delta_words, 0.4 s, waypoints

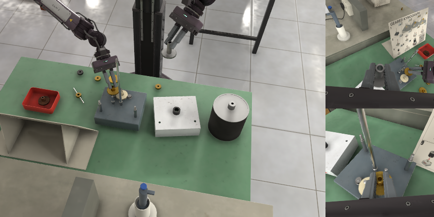R -177 1125 961, 32 64 -70, -91 0 -42, 13. L 58 816 900, -55 64 -53, -69 0 72, 17. Base. Camera 2025, 3 80 60, 100 -4 0

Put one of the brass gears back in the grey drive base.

R down 5 close 13 L right 0 tipaway 0 close 17 B500500500
